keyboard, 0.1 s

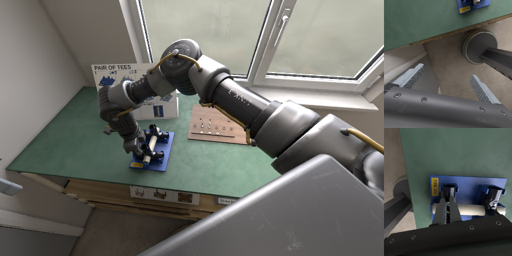R -231 578 346, 0 100 0, -16 0 99, 9. L -420 322 135, 0 100 0, 82 0 -57, 110. Base. Camera 655, 0 77 63, 100 0 0

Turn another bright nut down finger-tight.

R> d1 w2 e13 x2
